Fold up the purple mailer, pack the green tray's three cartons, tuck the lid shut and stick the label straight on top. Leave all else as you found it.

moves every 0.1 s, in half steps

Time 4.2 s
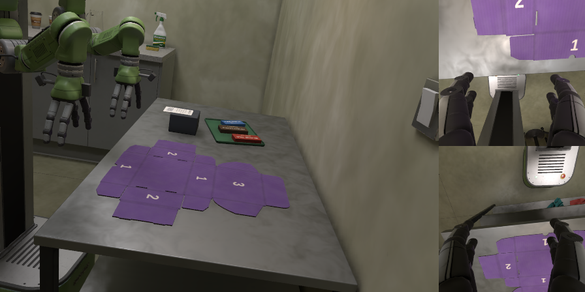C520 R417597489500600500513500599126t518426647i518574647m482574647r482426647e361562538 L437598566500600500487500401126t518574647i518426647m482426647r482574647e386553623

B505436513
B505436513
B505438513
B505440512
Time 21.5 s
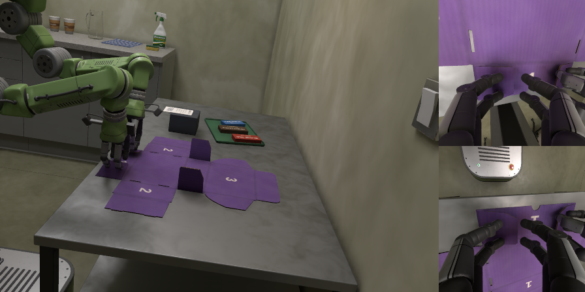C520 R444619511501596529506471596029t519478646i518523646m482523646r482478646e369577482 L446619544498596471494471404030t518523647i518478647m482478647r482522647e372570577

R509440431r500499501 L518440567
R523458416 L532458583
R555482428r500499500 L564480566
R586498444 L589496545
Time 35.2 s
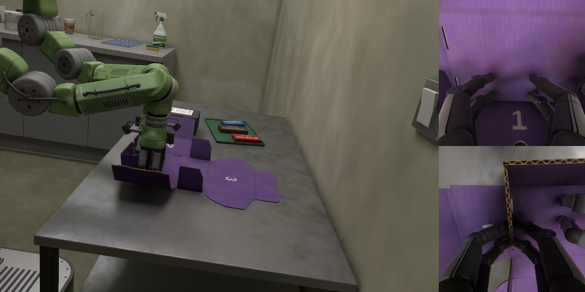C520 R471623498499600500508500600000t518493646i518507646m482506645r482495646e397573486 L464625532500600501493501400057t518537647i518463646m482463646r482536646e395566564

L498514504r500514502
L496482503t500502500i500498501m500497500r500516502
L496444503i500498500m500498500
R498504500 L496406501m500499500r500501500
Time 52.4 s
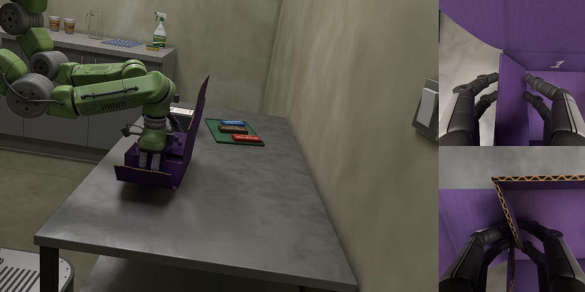C520 R471625501503600501507499600000t518501641i518515644m482507642r482493642e395574487 L482615553561579493491498400041t518528647i518471647m482471647r482529647e370573578

L502502502502498496500t500495500
L503504504503498492500
L503506504501498492500t500495500i500501500
L503508506501498492500t500495500m500500499
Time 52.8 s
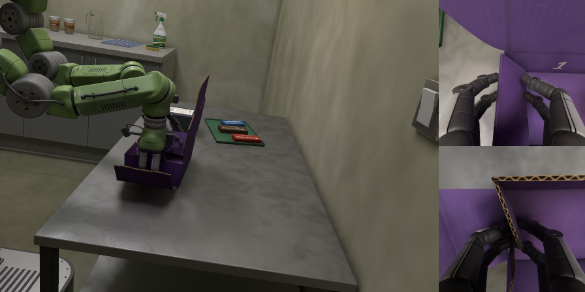C520 R471625501503600501507499600000t518501641i518515645m482507642r482493642e395574487 L483616554564576495492500400034t518523646i518472647m482472647r482529647e369574578

L503508508501500492500t500495500
L503508508499500492500t500495500
L501506506499500494500t500495500
L501508506501500494500t500495500
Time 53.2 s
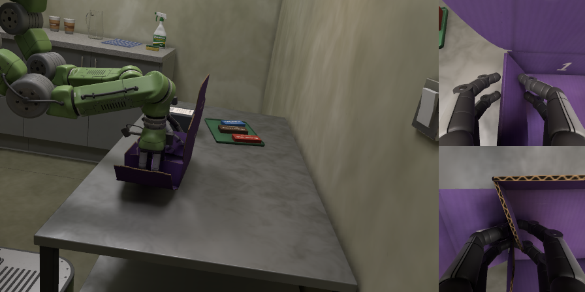C520 R471625501503600501507499600000t518501641i518515644m482507642r482493642e395574487 L484617555568573495492500400028t518516647i518473647m482472646r482530647e367575578

L501508506501500494500t500499500i500501500
L503510506499500494500t500495498i500509498m500508499r500490498
L501510506t500490495i500516495m500515496r500483495
L501510506t500487494i500520493m500520494r500479493
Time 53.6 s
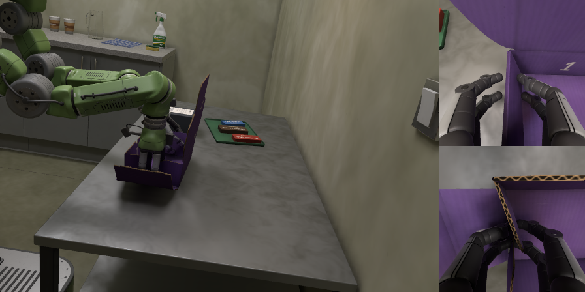C520 R471625501503600501507499600000t518502641i518515645m482507642r482493642e395574487 L484619556571570494492500400018t519513646i518480645m482478645r482523646e365576579

Li500514495r500485495
L500504504t500488496i500512497m500511497r500488496
hold
Li500510497r500490497
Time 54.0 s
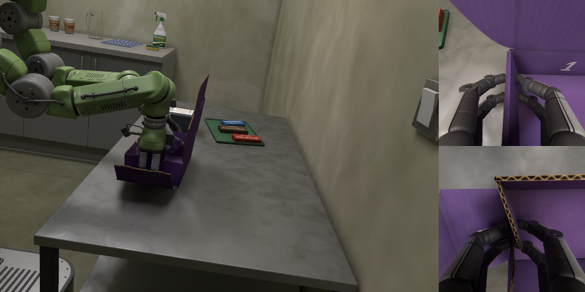C520 R471625501503600501507499600000t518502641i518515645m482507642r482493642e395574487 L484620557571570494492500400010t519511645i518485644m482484644r482517644e365576579

L500502502
L500504502
L500512502
L500520502
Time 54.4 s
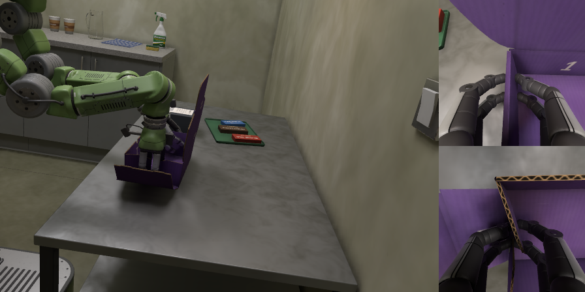C520 R471625501503600501507499600000t518502641i518515645m482507642r482493642e395574487 L484620557571570494492500400009t519510645i518485644m482485644r482516644e365576579

L500528502
L500534502
L498540502t500491496i500511497m500510497r500492497
L498546502
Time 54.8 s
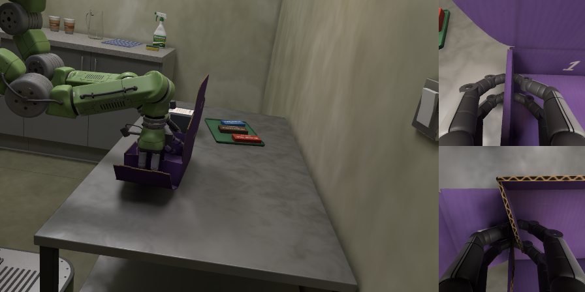C520 R471625501503600501507499600000t518502641i518515645m482507642r482493642e395574487 L485621557571570495493501400005t519507643i518486643m482485643r482509642e366576579

L498550502
L498552502
L498552502
L498550502
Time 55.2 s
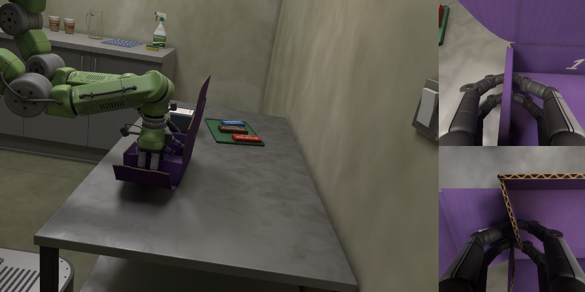C520 R471625501503600501507499600000t518502641i518515645m482507642r482493642e395574487 L485622557570571497494501400005t519506643i518485644m482485644r482507641e367576578

hold
hold
hold
hold
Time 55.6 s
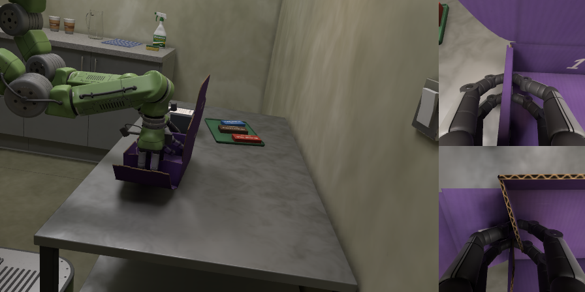C520 R471625501503600501507499600000t518502641i518515645m482507642r482493642e395574487 L484623557569572497494501400005t519506643i518485644m482485644r482507641e367576578

hold
R502506500t500513491i500483494m500489495r500511495 L501526504497506496500
R502502500t500505497i500494498m500496498r500504498 L503510506497508496500
R502500500t500499500i500501500m500501500r500499500 L505508507
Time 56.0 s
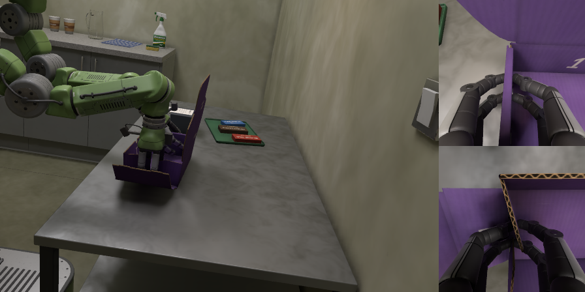C520 R471625501502600501508499600000t518501641i518516645m482508643r482493642e395574487 L485622557569572496492502400005t519506643i518486644m482485644r482507641e367576578

R502496500t500499500m500501500 L503508504
R500492500t500498500i500501500m500501500r500498500
R498484500t500498500i500502500m500502500r500498500
R498456500t500491501i500506500m500507501r500493501 L496508501497504496500
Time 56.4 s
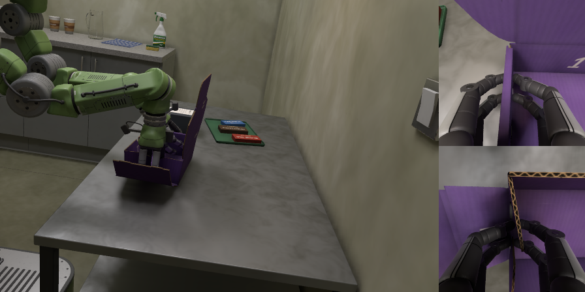C520 R471622501502600501507499600004t518498642i518518645m482510643r482490642e395574487 L485622558569572495491501400005t519507644i518486644m482486644r482508641e367576578

R498424500498500502500t501479504i500513501m500515503r500485503
R495402493500486502500t501474504i500517501m500521503r500479503
R492398485502464500500t501474503i500520501m500523502r500476503
R488414470506438497500t500480501i500517500m500519501r500480501
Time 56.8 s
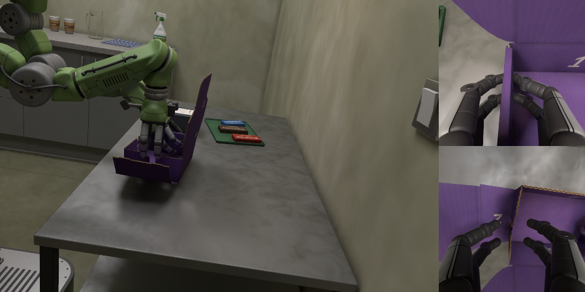C520 R470602498503600502490498600051t519469646i518536646m482532646r482468646e397567487 L485622558569572494491500400005t519507644i518486644m482487644r482508641e367576578

R487436460509418493500i500510501m500511501r500488501
R486454448507408491500i500503500r500495500
R485466442505406489500i500498500
R484478434506406485500
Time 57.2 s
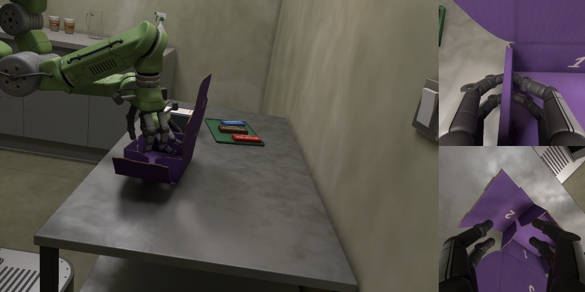C520 R467593487506599511431496572065t518461646i518542646m482540647r482460646e393560481 L485622558569572494490500400005t519507644i518486644m482487644r482508641e367576578

R485488430506408483500t500499501
R485494426504408482500
R487498424502408480500
R489504430501406478500
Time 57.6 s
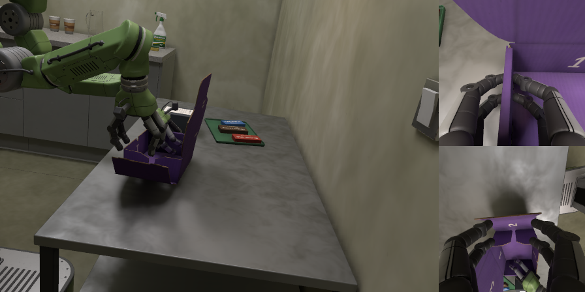C520 R465592472510597520401507514065t518460647i518541646m482540647r482460646e388557475 L485622558569572494490500400005t519507644i518486644m482487644r482508641e367576578

R488510436499406476500
R489516444499408476500
R492520449499408474500e492476481 Le492506501
R494524453498408471500
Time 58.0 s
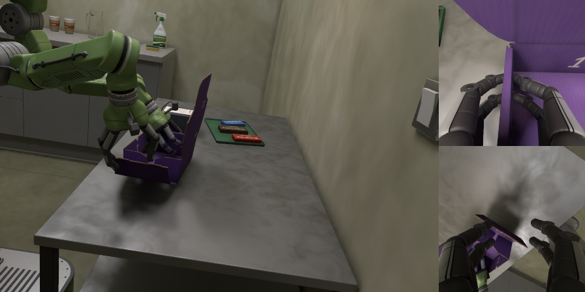C520 R463596460511595528417525450065t518460647i518541646m482540647r482460646e386554471 L485622557569572494490501400005t519507644i518486644m482487644r482508641e367576578

R493528457498408469500
R495532459498408469500
R497536461498410469500 Li500510495m500507497
R497554473497422473500
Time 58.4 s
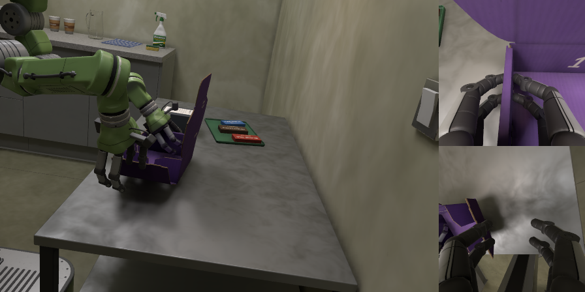C520 R462603452512593535471537412065t518460647i518541646m482540647r482460646e387552466 L485622557569572494490501400005t519507644i518486644m482486644r482508641e367576578

R500572486497438477500
R500578500498464486500
R501566512
R501540526
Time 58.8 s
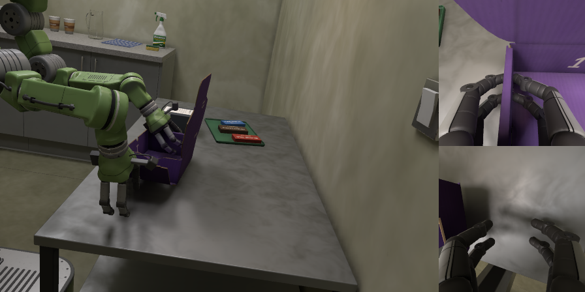C520 R463618452511592537494537407065t518460647i518541646m482540647r482460646e388557465 L485622557569572494490501400005t519507644i518486644m482486644r482508641e367576578

R501508538
R503476555
R506452567
R507444575502500498500
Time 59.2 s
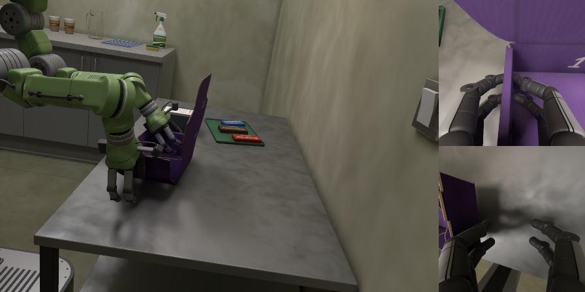C520 R464613464512593536494537407065t518460647i518541646m482540647r482460646e386557469 L485622557569572494490501400005t519507644i518486644m482486644r482508641e367576578

R506450577
R504458579504500500500
R505466577
R506478577504498500500
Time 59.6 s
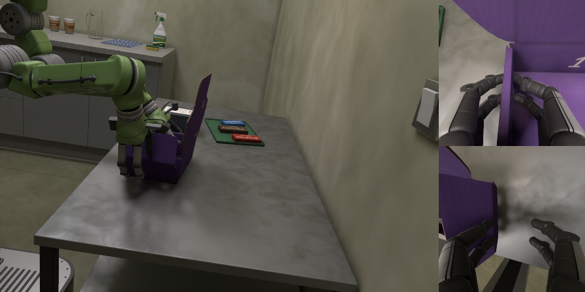C520 R465604480512592538494539408064t518461647i518541646m482540647r482461646e384556474 L485622557569572493490500400005t519507644i518486644m482486644r482508641e367576578

R507486575e498496518 Le492506501
R505500571504500499500
R504508567504500497500
R504514561504500497500t500498499
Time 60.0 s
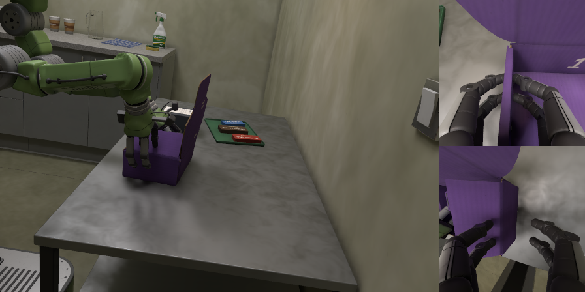C520 R467605494513591540495541409064t518461647i518541646m482540647r482463646e383557477 L485622558569572494490501400005t519507644i518486644m482486644r482508641e367577578

R505514555r500497501e499522512
R504514549r500495501e501528510 Le494498501
R503512543e501524510 L498508500
R502508529t500501501r500495501e501510506
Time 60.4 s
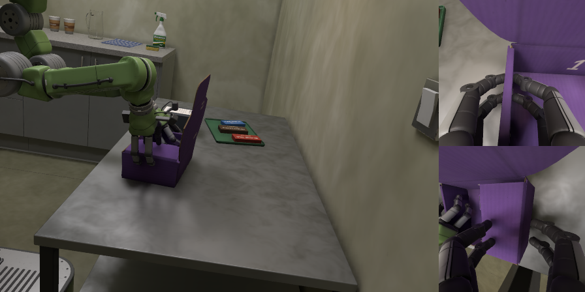C520 R468607504513590541495542409065t518459646i518541646m482540647r482460646e383561480 L485622558569572494490501400005t519507644i518486644m482485644r482507641e367576578

R500508516e500506504
R501502508e500502502
Re498504502 Le492496501
hold
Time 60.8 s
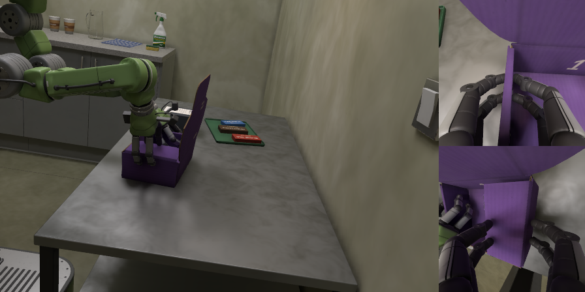C520 R468608505513590541495542409064t518460647i518541646m482540647r482458647e384562480 L485622558569572494490501400005t519507644i518486644m482485644r482507641e367576578

Rr500501500
R498500500498500498500t500503500i500497500m500497500r500502500
R498502502491500491500t500509500i500492501m500492500r500508500 Li500509496m500509496
R498506502486502482500t500511500i500488501m500489500r500512500
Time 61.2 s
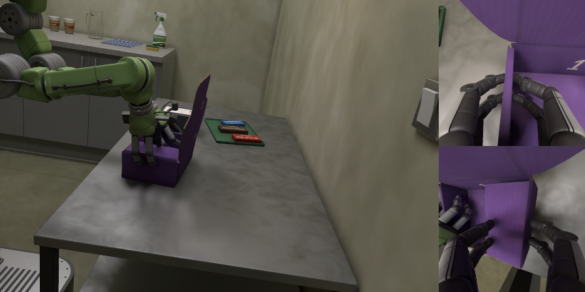C520 R468608505517591538497539408055t518466647i518537647m482536647r482459647e382563480 L485622558569572494490501400005t519507644i518486644m482485644r482507641e367576578

R500510502483504478500t500506500i500490500m500495500
R504512500479504477500t500504499i500501499m500501499r500512499
R510514499479504477500t500503499i500495499m500495499r500504499
R515516496479506475500t500506498i500492498m500491498r500505498
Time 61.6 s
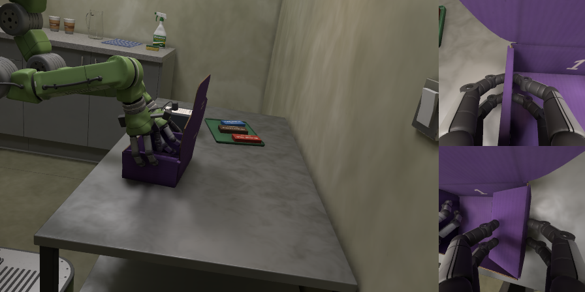C520 R470611504533591524499526403045t518472646i518533647m482532646r482467647e375566482 L485622558569572494491501400005t519507644i518486644m482485644r482507641e367576578

R517520494479506475500t500504499r500503499
R519518496477508475500
R520516499477510475500t500504499i500493499m500493499r500506499
R522514499479510473500t500505499r500507499
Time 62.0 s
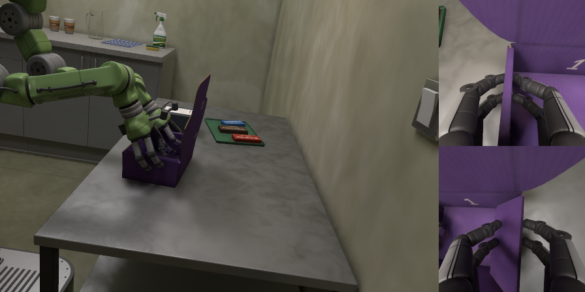C520 R474614503550587507496510401033t518477645i518526645m482524645r482469646e369569482 L485622558569572494491501400005t519507644i518486644m482485644r482507641e367576578

R520514500481510473500t500496502i500502502m500503502r500505501
R518512502483510476500t500494502i500504502m500505502 Li499510496r499499499
R512508501488506484500i500505502m500506502r500503502 Li499510496
Li499510496
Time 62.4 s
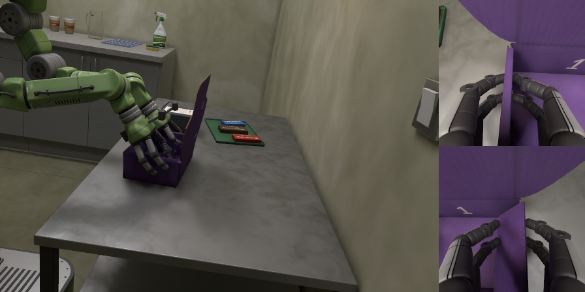C520 R478615503561579495492501400041t518472647i518529647m482529647r482472647e366572483 L485622558569572494491501400005t519506644i518485644m482485644r482507641e367576578

Rm500501500 Lt500493497r499499500
Ri500499499m500499499 Li499510496m499509496r499499500
Rt500503500i500495499m500496499r500503499
R500502496498502498500t500505500i500493499m500494500r500502499
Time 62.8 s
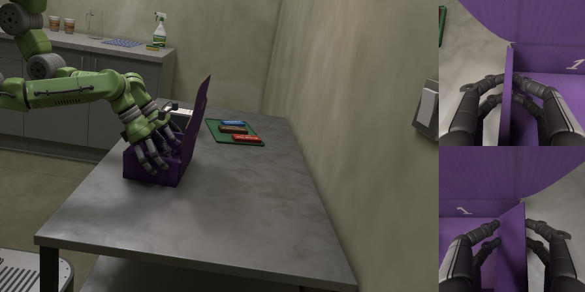C520 R478616503561579495491501400038t518474647i518528647m482527646r482472647e366572483 L485622558569572494491501400005t519506644i518485644m482485644r482507641e367576578

R503504494497502494500t500505500i500499500
R503506494497502492500t500505500m500495500
R503508492497500494500t500505500m500494500r500501500
R503508492499500494500t500505500m500494500
